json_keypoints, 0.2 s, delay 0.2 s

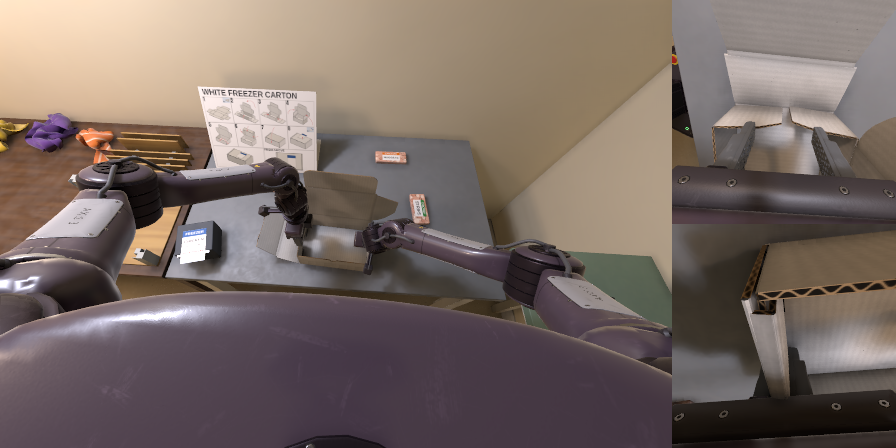R 469 -79 20, 36 -2 -93, 4 100 0, 9. L 451 152 87, 1 0 -100, 100 -3 1, 62. Base. Camera 111 7 839, 46 4 -89, 9 -100 0
{"right": {"points": [425.7, -76.9, 131.6, 468.1, -93.3, 19.6, 469.3, -64.6, 19.6]}, "left": {"points": [450.0, 151.9, 207.5, 492.0, 150.4, 87.8, 410.2, 152.8, 87.1]}, "base": [0.0, 0.0, 0.000]}

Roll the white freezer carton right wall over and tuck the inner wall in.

{"right": {"points": [421.7, -84.1, 110.4, 466.0, -109.3, -0.4, 467.5, -65.6, -1.1]}, "left": {"points": [449.6, 153.0, 199.1, 491.1, 151.7, 79.3, 408.7, 154.3, 79.0]}, "base": [-0.1, 0.0, 0.000]}
